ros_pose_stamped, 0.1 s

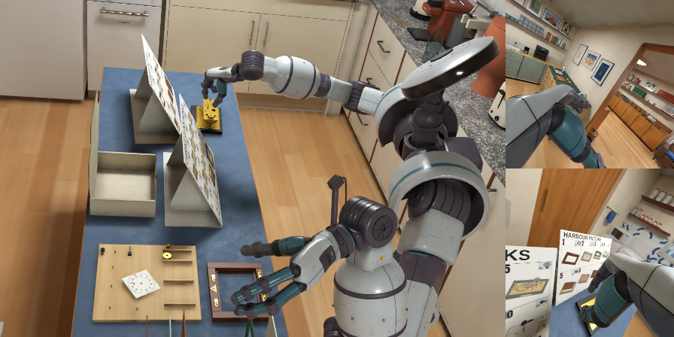R 650 -619 224, 14 -7 -99, 75 -64 15, 17, tips 22 32 153, 23 85 155, 9 54 93. L 470 636 609, 90 3 -44, -2 -99 -11, 119, tips 21 14 152, 30 -130 154, 6 -130 154. Base. Camera 520 1418 1396, -3 -81 -58, -99 -7 15
right_pose: {position: {x: 0.6498, y: -0.6185, z: 0.2240}, orientation: {x: 0.905, y: 0.418, z: 0.050, w: 0.061}}
right_gripper: {position: 0.0172}
right_thumb: {thumb_x: 0.0218, thumb_y: 0.0318, thumb_z: 0.1531}
right_index: {index_x: 0.0225, index_y: 0.0847, index_z: 0.1550}
right_middle: {middle_x: 0.0086, middle_y: 0.0540, middle_z: 0.0925}
left_pose: {position: {x: 0.4697, y: 0.6358, z: 0.6092}, orientation: {x: -0.847, y: 0.038, z: -0.528, w: 0.043}}
left_gripper: {position: 0.1190}
left_thumb: {thumb_x: 0.0214, thumb_y: 0.0135, thumb_z: 0.1519}
left_index: {index_x: 0.0299, index_y: -0.1296, index_z: 0.1536}
left_middle: {middle_x: 0.0057, middle_y: -0.1301, middle_z: 0.1545}
base: {forward: 0.0000, left: 0.0000, turn_left: 0.000}

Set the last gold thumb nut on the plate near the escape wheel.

right_pose: {position: {x: 0.6531, y: -0.5668, z: 0.2471}, orientation: {x: 0.888, y: 0.448, z: 0.070, w: 0.078}}
right_gripper: {position: 0.0170}
right_thumb: {thumb_x: 0.0217, thumb_y: 0.0318, thumb_z: 0.1531}
right_index: {index_x: 0.0223, index_y: 0.0843, index_z: 0.1550}
right_middle: {middle_x: 0.0086, middle_y: 0.0540, middle_z: 0.0926}
left_pose: {position: {x: 0.4697, y: 0.6357, z: 0.6095}, orientation: {x: -0.847, y: 0.038, z: -0.528, w: 0.043}}
